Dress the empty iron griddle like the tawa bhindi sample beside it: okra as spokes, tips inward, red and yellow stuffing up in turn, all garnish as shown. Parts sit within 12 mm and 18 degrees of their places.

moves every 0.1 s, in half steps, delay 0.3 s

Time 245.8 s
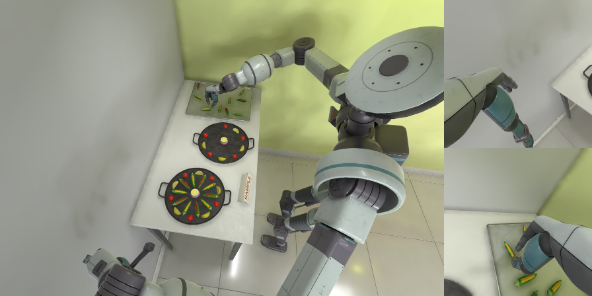C555 R490745516489599493438499578006t521539653i524577655m509554593e621662533 L422692275500600500592500461119t521513652i530370654m506370654e539690228

R515504589502524501500
R514518568501516498500
R507518542500510500500
R501510517
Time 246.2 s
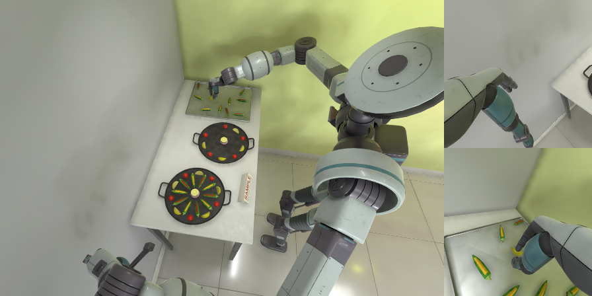C555 R494745538488599496459498591006t521539653i524577655m509554593e623662533 L422692275500600500592500461119t521513652i530370654m506370654e539690228

hold
hold
R500498500
hold
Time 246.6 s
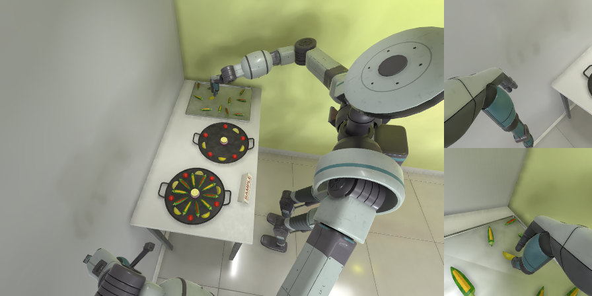C555 R495748546488599496464499593006t521539653i524577655m509554593e623663533 L422692275500600500592500461119t521513652i530370654m506370654e539690228

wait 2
R499500502
hold
R500500500
hold
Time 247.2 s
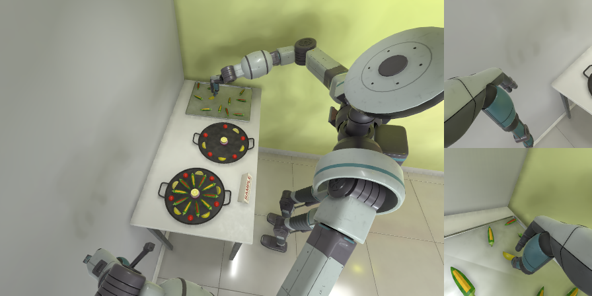C555 R495748546488599497464499593006t521539653i524577655m509554593e623663533 L422692275500600500592500461119t521513652i530370654m506370654e539690228

R500502500t500497500i499503500
R493506502501504498500t500495500i499505500
R485514506501506498500
R484522505500506500500
R487530506500504500500
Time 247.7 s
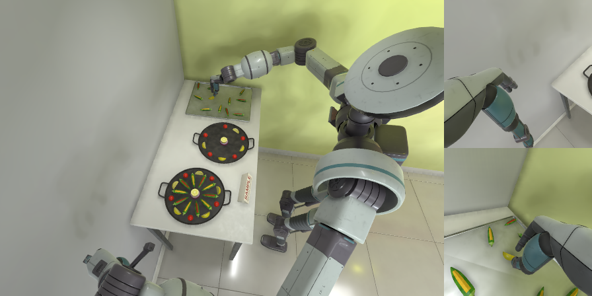C555 R495748546488599497464499593007t521539653i524578655m509554593e623663533 L422692275500600500592500461119t521513652i530370654m506370654e539690228

R493532502
R497530501502502501500e489508496
R500526500e492504498
R500520500
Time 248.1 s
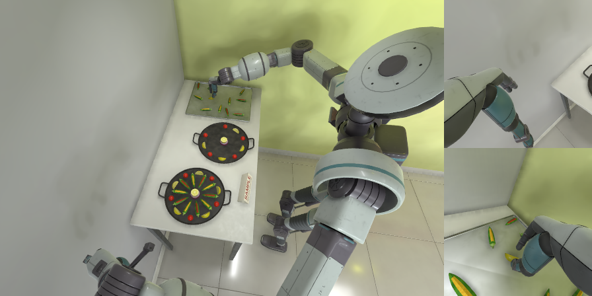C555 R492752547488599497468499595013t521535653i523582655m509554593e619666532 L422692275500600500592500461119t521513652i530370654m506370654e539690228

R500514500
R500510500
hold
hold
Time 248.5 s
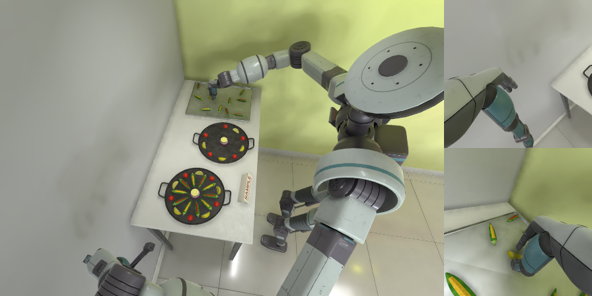C555 R492758547488599498469498595013t521535653i523582655m509554593e617667531 L422692275500600500592500461119t521513652i530370654m506370654e539690228

Rt500500501
hold
Ri500499500
Rt500504500i500496500
R500504500t500505500
Rt500506500i500496500
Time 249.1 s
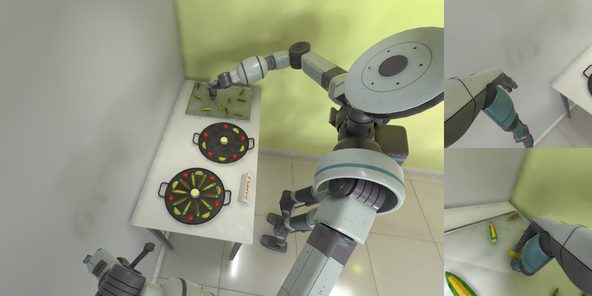C555 R492759547488599498469498595013t521535653i523582655m509554593e617668531 L422692275500600500592500461119t521513652i530370654m506370654e539690228

R501504503500500500500t500505500i500496500
Rt500506499i500496500
Rt500506499i500496500
Rt500505500i500495500
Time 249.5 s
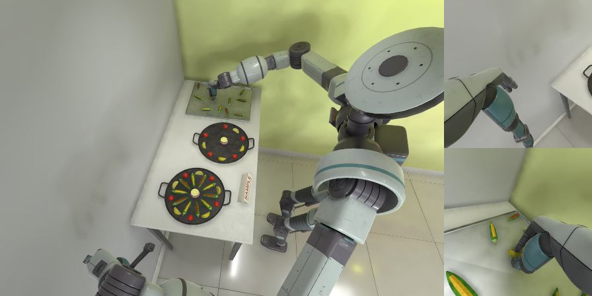C555 R492759547488599498469498595006t521539654i523577655m509554593e617668531 L422692275500600500592500461119t521513652i530370654m506370654e539690228

hold
Rt500501499i500498499
R500502500t501503498i501497498m500500497
R500490500m500499496
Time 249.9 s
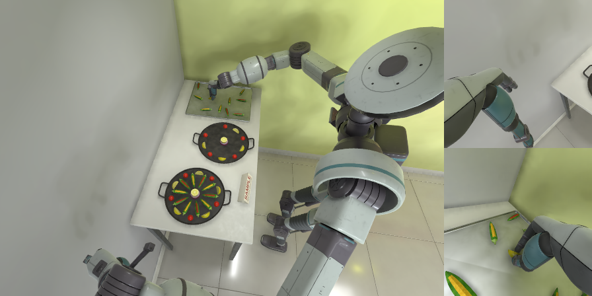C555 R492759547488599498469498595000t521544654i524573655m509554593e617668531 L422692275500600500592500461119t521513652i530370654m506370654e539690228

R500472500500498500500t500505499i500495499m500500496
R499450491500494500500m500500496
R500442479500486500500m500500496
R500450466500474500500i501496499m500500497
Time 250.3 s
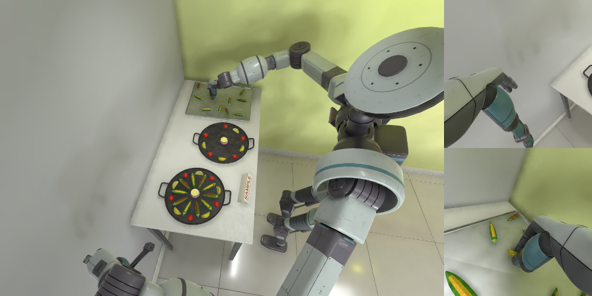C555 R492758547488599498469498595000t522544653i524572654m509554589e617668531 L422692275500600500592500461119t521513652i530370654m506370654e539690228

R502470463500466500500e529478507
R500484462500462500500e527480507
R499490464498462499500
R502498467498462499500
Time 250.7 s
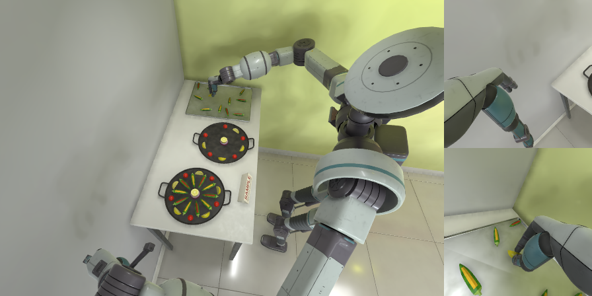C555 R492747542489599497456498590000t521545653i524572655m509554585e621664533 L422692275500600500592500461119t521513652i530370654m506370654e539690228

R502496469497460501500
R500498468497460501500
R501500471500462500500
R500502473500462500500
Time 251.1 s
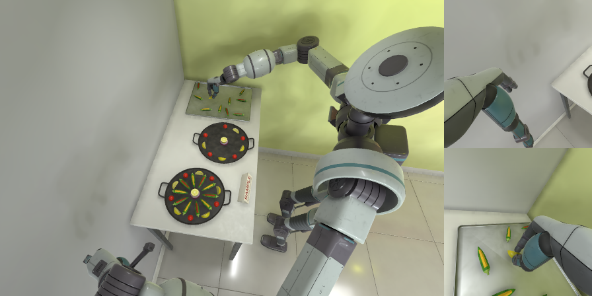C555 R492745535490599494434498575000t521545653i525572655m509554585e626661534 L422692275500600500592500461119t521513652i530370654m506370654e539690228

R500502475497462501500e510488503
R500502475497460501500
R500500475498460499500
R500498475498462499500
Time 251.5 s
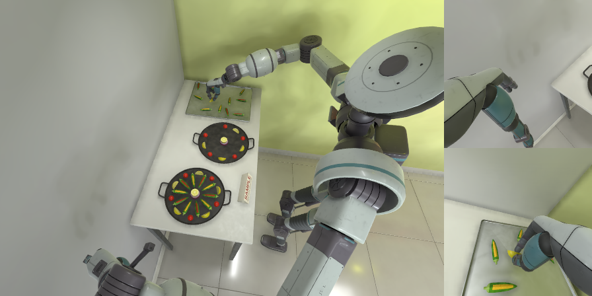C555 R493745528492599492415498553000t521545653i525572655m509554585e630660535 L422692275500600500592500461119t521513652i530370654m506370654e539690228

R499498477498462499500
R500500475498462499500
R499502477500462500500
R499502477500462500500
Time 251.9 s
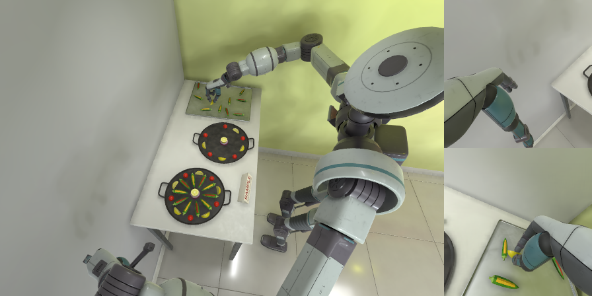C555 R493745523495599489404499528000t521545653i525572655m509554585e630658535 L422692275500600500592500461119t521513652i530370654m506370654e538690228

R501502477498460499500e488500498
R499500477498460499500t501504499i500496499
R499498477500462500500
R500502475500462500500
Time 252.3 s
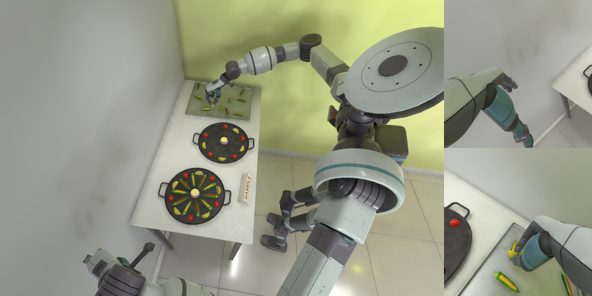C555 R493746518499599489400499500000t521545653i525572655m509554585e629658535 L422692275500600500592500461119t521513652i530370654m506370654e538690228

R499498477499460502500
R499500477498460499500
R499500477498462499500
R500502475500462500500e469510492
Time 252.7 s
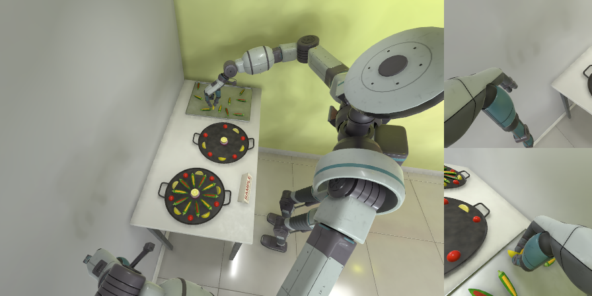C555 R493745513502599489404499473000t521545653i524572655m509554585e626660534 L422692275500600500592500461119t521513652i530370654m506370654e539690228

R500500475500462500500
R499498477501460498500
R502504475499460497500
R498502474500462500500
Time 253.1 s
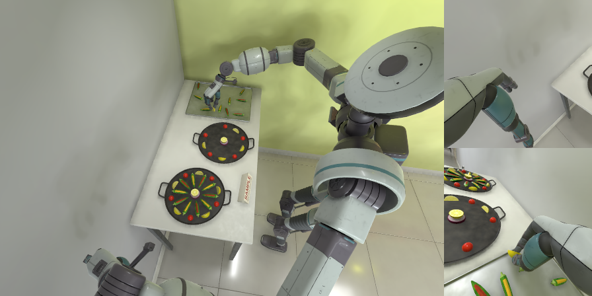C555 R493745508504599489415498447000t521545653i524572655m509554585e621664533 L422692275500600500592500461119t521513652i530370654m506370654e539690228

R497500476500462500500
R500498475501462498500e458504488
R500500475501462498500e456502488
R499500472501462498500e456502486
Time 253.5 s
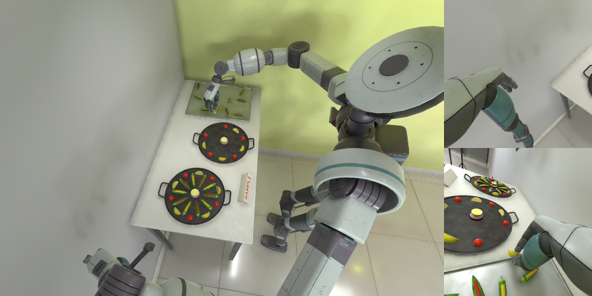C555 R493745503507599491433498426000t521545653i524572655m509554585e614666531 L422692275500600500592500461119t521513652i530370654m506370654e539690228

R499500472501462498500e457506484
R500500473501462498500e457504484
R500502473498460499500e455504483
R501500471498460499500
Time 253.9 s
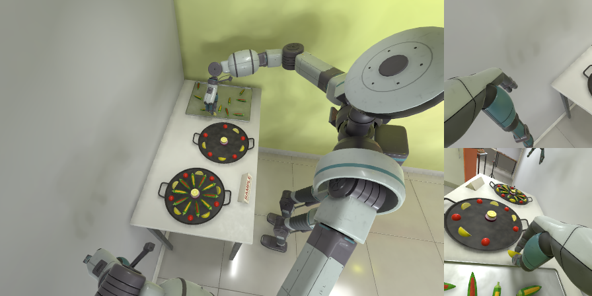C555 R494745497510599494456499410000t521545653i524572655m509554585e606667528 L422692275500600500592500461119t521513652i530370654m506370654e539690228

R500500468501462498500
R498500468501462498500
R500500466501462498500
R501502465501462498500
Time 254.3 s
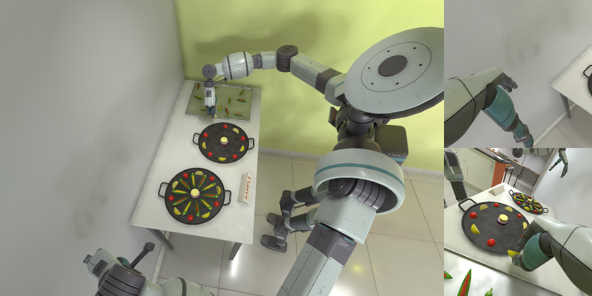C555 R494746492511599496483498401000t521545653i524572655m509554585e597668525 L422692275500600500592500461119t521513652i530370654m506370654e538690228

R502502463500462500500e459496478
R500506462500462500500
R500508462500466500500
R501520465501472498500
